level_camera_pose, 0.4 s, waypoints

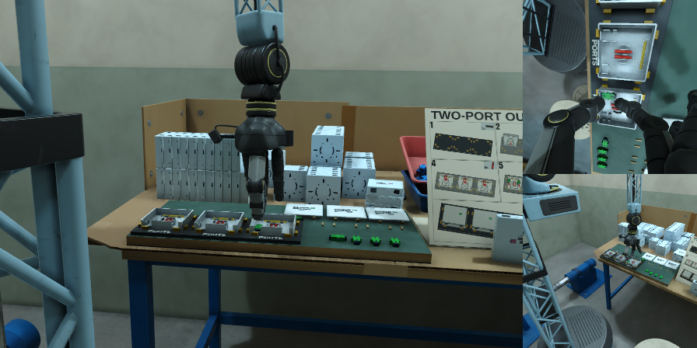R -1 261 898, -1 99 -15, 12 15 98, 16, tips 0 -21 176, 30 125 157, 0 18 178, -30 121 161. Base. Camera 339, 0 21 98, 100 -1 0
R500565475499599485512515598016t500500500i500500500m500500500r500500500 B500500500

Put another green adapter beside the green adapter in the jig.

R503563474498599487529513595016r500505495
